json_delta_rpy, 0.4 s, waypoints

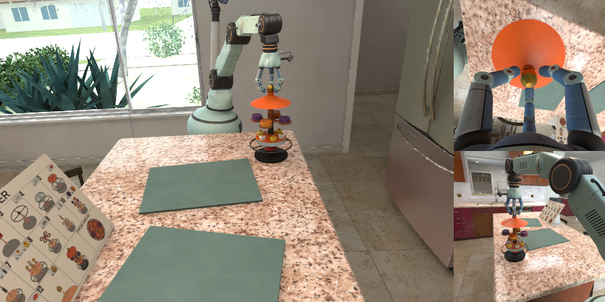R 216 -559 1228, 0 0 -100, -20 -98 0, 37, tips 0 -26 147, 23 14 146, -23 14 146. Base. Camera 85 -1934 1590, -4 91 -42, 100 2 -6

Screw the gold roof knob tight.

{"arm": {"position": {"x": 0.1, "y": 0.0, "z": -0.1}, "rotation": {"roll": -0.1, "pitch": 0.0, "yaw": 48.6}, "thumb": {"thumb_x": 0.0, "thumb_y": 0.4, "thumb_z": -0.5}, "index": {"index_x": -0.6, "index_y": -0.6, "index_z": 0.7}, "middle": {"middle_x": 0.3, "middle_y": -0.4, "middle_z": -0.1}}}
